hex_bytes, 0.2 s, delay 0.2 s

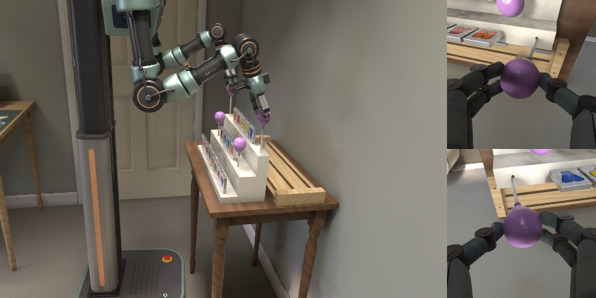R 151 318 1136, 34 92 20, -23 -13 97, 38, tips 0 -28 145, 12 28 146, -12 26 146. L 53 319 1560, 29 94 -17, -22 24 94, 36, tips 0 27 145, 12 -27 147, -12 -26 146. Base. Camera 630, 2 37 93, 100 -6 0

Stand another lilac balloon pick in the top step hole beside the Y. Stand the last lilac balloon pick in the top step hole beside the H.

80B80E80F800800800D0F80080080080080080080080080080980281F800800800D4A800800800800800800800800800800800800
